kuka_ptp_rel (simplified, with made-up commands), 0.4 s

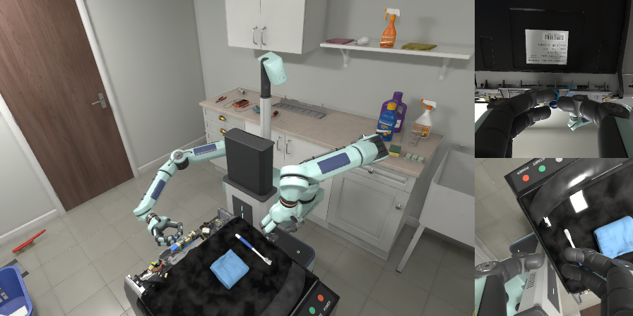R joints -67 -27 97 96 6 103 -23, -388 -348 1091, 0 16 -99, -87 49 8, 31, tips 0 -28 159, 15 26 160, -15 25 160. L joints -37 -78 134 61 -47 87 5, -588 94 905, 3 -100 -1, 100 3 -9, 5, tips 0 16 158, 15 -7 160, -15 -16 160. Torso joints 461. Camera -961 -733 1869, 59 60 -54, 69 -73 -6

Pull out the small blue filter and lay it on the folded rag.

R: GRIP(30.1)
L: PTP_REL {A1 4.14, A2 1.38, A3 -2.32, A4 -8.38, A5 3.15, A6 12.48, A7 -0.15}
L: GRIP(3.3)
